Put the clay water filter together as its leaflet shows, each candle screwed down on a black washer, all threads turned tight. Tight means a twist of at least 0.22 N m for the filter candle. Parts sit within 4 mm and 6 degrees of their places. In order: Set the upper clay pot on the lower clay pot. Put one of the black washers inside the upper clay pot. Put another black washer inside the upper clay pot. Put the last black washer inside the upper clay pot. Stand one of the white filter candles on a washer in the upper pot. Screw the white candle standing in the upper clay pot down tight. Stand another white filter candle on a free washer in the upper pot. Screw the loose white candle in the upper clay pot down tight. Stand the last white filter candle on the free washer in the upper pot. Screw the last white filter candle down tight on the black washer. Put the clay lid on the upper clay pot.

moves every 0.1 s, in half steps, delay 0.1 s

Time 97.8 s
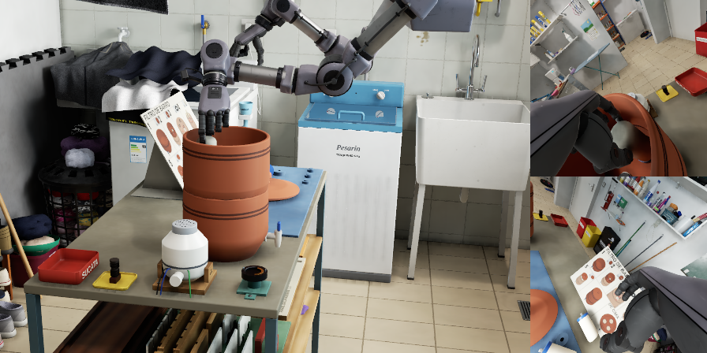C517 R486593863500600500404501471067t515506624i524587626m505587625r489540566l473538559e578584865 L465616703501600501502499600026t515482624i523426626m505455563r488457556l472460551e547579730

L498502499500578500500
R500500500 L497502498500600500500
L497502498500610500500
L497502498499612502500
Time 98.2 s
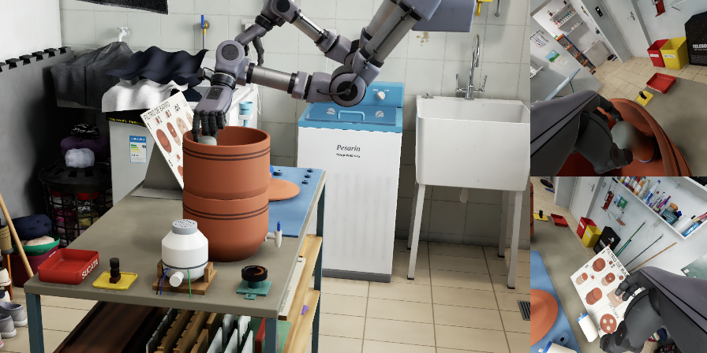C517 R486593863501600500404501471067t515506624i524587626m505587625r489540566l473538559e579584865 L465616702502600500558499581026t514482624i523426626m505455563r488457556l472460551e559587726

L498502499499614502500
L498502499502614501500
L496502499502614501500
L497502500502612501500
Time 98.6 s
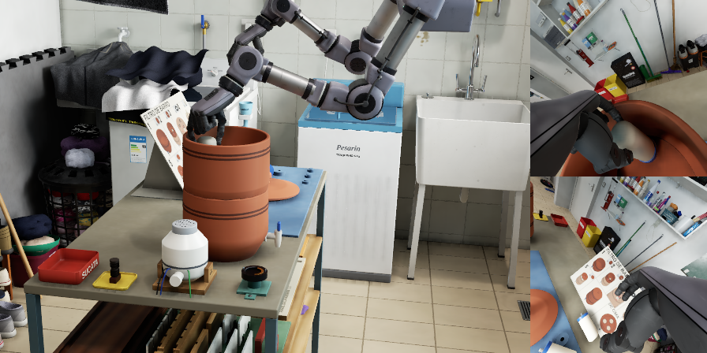C517 R486593863501600500404501471067t515506624i524587626m505587625r489540566l473538559e579584865 L464616702501600499599499512027t515483624i523427626m505455563r488457556l472460551e564591711

L497502500500612500500
L497502500500612500500
L499502502502614501500
L499502502503610500500
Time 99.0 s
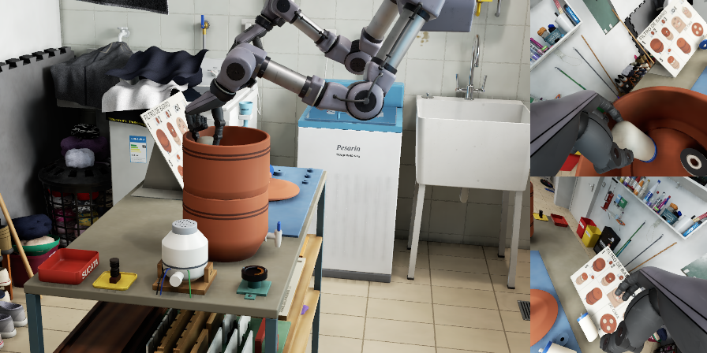C517 R486593863500600500404501471067t515506624i524587626m505587625r489540566l473538559e579584865 L464616702500600497576498435027t516483624i523426626m505455563r488457556l472460551e556585695

L499502502503612500500
L500498500502610501500
L500496500502590501500
L500494500501566498500
